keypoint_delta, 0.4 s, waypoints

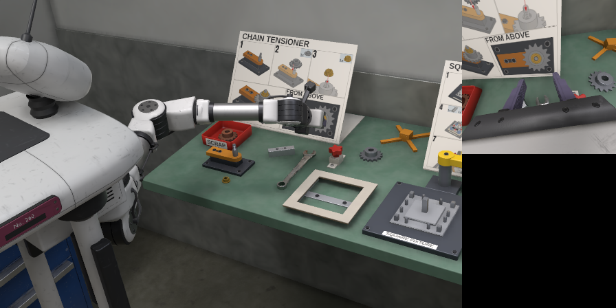R 133 895 1637, 32 58 75, 92 0 -39, 54. Base. Camera 1000, -6 51 86, 99 12 0

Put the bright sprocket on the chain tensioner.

R637514428507499500505499496 B500500500
